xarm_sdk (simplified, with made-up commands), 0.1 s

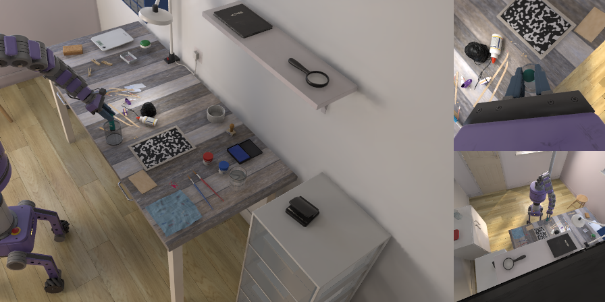R 620 183 160, 60 -11 -79, -17 -99 1, 24. Base. Camera 812 -1353 1538, 16 66 -73, 98 -17 6
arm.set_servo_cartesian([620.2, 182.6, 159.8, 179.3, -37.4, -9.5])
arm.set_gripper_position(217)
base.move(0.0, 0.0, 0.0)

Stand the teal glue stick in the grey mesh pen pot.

arm.set_servo_cartesian([619.2, 182.8, 125.1, 179.4, -37.5, -9.5])
arm.set_gripper_position(0)
base.move(0.1, 0.1, 0.0)
